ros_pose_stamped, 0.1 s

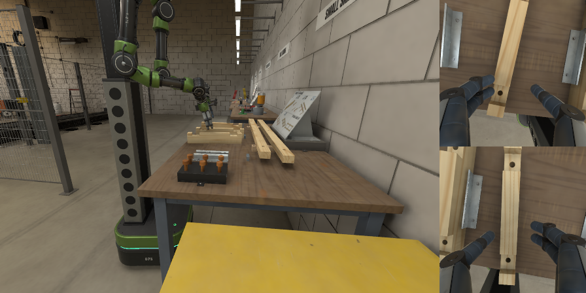R 377 -68 111, 27 3 -96, 13 -99 0, 59, tips 0 -39 145, 12 37 146, -12 37 146. L 385 305 111, 27 -2 -96, -8 -100 0, 59, tips 0 39 146, 12 -38 146, -12 -38 146. Base. Camera 402 -1154 306, 4 96 -29, 100 -3 1
right_pose: {position: {x: 0.3770, y: -0.0676, z: 0.1111}, orientation: {x: -0.988, y: -0.063, z: -0.139, w: 0.009}}
right_gripper: {position: 0.0591}
right_thumb: {thumb_x: 0.0000, thumb_y: -0.0387, thumb_z: 0.1453}
right_index: {index_x: 0.0115, index_y: 0.0375, index_z: 0.1462}
right_middle: {middle_x: -0.0115, middle_y: 0.0375, middle_z: 0.1462}
left_pose: {position: {x: 0.3847, y: 0.3053, z: 0.1106}, orientation: {x: 0.989, y: -0.041, z: 0.139, w: 0.006}}
left_gripper: {position: 0.0595}
left_thumb: {thumb_x: 0.0000, thumb_y: 0.0387, thumb_z: 0.1457}
left_index: {index_x: 0.0115, index_y: -0.0379, index_z: 0.1462}
left_middle: {middle_x: -0.0115, middle_y: -0.0379, middle_z: 0.1462}
base: {forward: 0.0000, left: 0.0000, turn_left: 0.000}

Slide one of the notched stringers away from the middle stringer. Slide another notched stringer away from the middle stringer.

right_pose: {position: {x: 0.3766, y: -0.0683, z: 0.1111}, orientation: {x: -0.988, y: -0.063, z: -0.139, w: 0.010}}
right_gripper: {position: 0.0595}
right_thumb: {thumb_x: 0.0000, thumb_y: -0.0389, thumb_z: 0.1453}
right_index: {index_x: 0.0115, index_y: 0.0378, index_z: 0.1462}
right_middle: {middle_x: -0.0115, middle_y: 0.0378, middle_z: 0.1462}
left_pose: {position: {x: 0.3844, y: 0.3045, z: 0.1110}, orientation: {x: 0.989, y: -0.042, z: 0.140, w: 0.005}}
left_gripper: {position: 0.0597}
left_thumb: {thumb_x: 0.0000, thumb_y: 0.0389, thumb_z: 0.1449}
left_index: {index_x: 0.0115, index_y: -0.0382, index_z: 0.1463}
left_middle: {middle_x: -0.0115, middle_y: -0.0382, middle_z: 0.1463}
base: {forward: 0.0230, left: 0.0308, turn_left: -0.071}
